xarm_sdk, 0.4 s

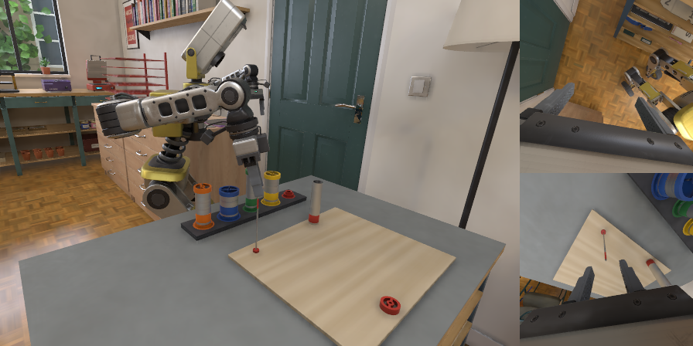R 221 -590 182, 27 -3 -96, 11 99 0, 46. L 299 295 226, 11 -13 -98, -74 -68 0, 110. Base. Camera 145 -1204 427, 12 94 -32, 99 -11 4
right.set_servo_cartesian([221.4, -589.6, 182.3, -179.9, 15.8, 173.9])
right.set_gripper_position(357)
left.set_servo_cartesian([298.6, 294.7, 226.4, 179.8, -10.0, -47.4])
left.set_gripper_position(850)
base.move(0.0, 0.0, 0.0)

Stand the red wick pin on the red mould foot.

right.set_servo_cartesian([222.1, -588.3, 175.0, -179.9, 15.7, 173.9])
right.set_gripper_position(172)
